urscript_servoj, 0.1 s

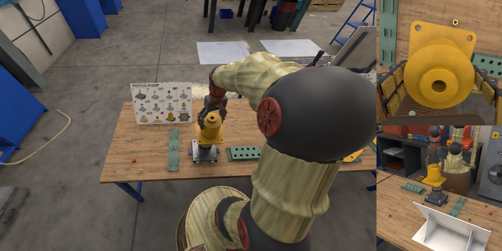R joints 20 -11 28 107 0 56 -12, 439 -147 1127, 0 0 -100, -14 -99 0, 102. Torso joints 249. Base. Camera 44 160 1734, 56 -25 -79, -40 -92 0
servoj([0.3472, -0.1904, 0.4902, 1.8613, -0.0013, 0.9733, -0.2085])
rq_move(58)
set_torso([0.249])
set_base([0.000, 0.000, 0.0000])

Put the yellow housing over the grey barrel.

servoj([0.3139, -0.2169, 0.4931, 1.8898, 0.0065, 0.9733, -0.1812])
rq_move(87)
set_base([0.000, 0.000, 0.0003])
